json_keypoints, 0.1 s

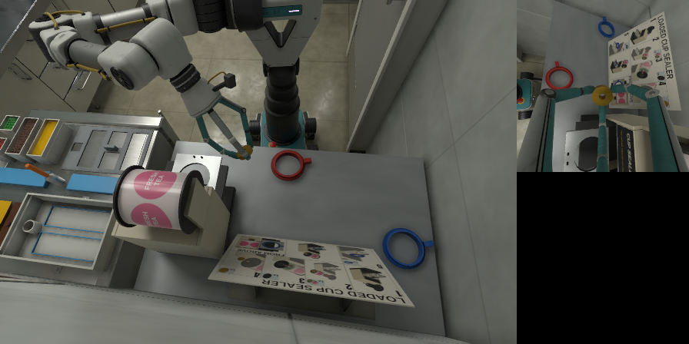R 476 -99 294, 36 46 -81, 84 -53 8, 34, tips 0 -24 198, 21 11 198, -20 11 198. Base. Camera 801 -5 887, -41 -9 -91, -2 100 -9
{"arm": {"points": [432.2, -154.5, 391.2, 452.7, -84.7, 291.9, 498.6, -113.5, 296.1], "thumb": [0.0, -23.9, 198.2], "index": [20.9, 11.1, 198.5], "middle": [-20.4, 10.9, 198.4]}, "base": [0.0, 0.0, 0.000]}

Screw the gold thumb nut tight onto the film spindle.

{"arm": {"points": [447.5, -240.8, 402.0, 467.8, -155.5, 317.8, 502.1, -175.0, 315.6], "thumb": [0.0, -6.7, 193.1], "index": [-0.2, -4.2, 190.5], "middle": [-0.8, -2.5, 191.3]}, "base": [0.0, -0.1, 0.000]}
